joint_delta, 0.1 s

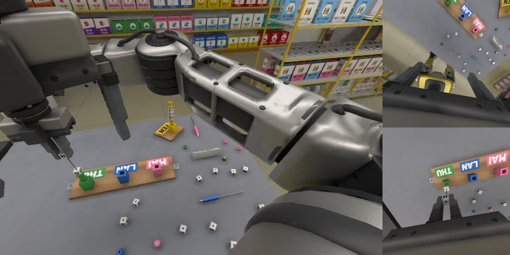R joints 97 -1 -101 55 -78 85 81, 528 28 178, 0 0 -100, -44 -90 0, 15. L joints 122 11 -80 104 -55 97 -83, 278 -22 368, 0 0 -100, 0 -100 0, 110. Torso joints 467. Base. Camera 106 -53 499, 59 -48 -65, -63 -78 0

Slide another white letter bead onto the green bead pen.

R490501495503494490502485
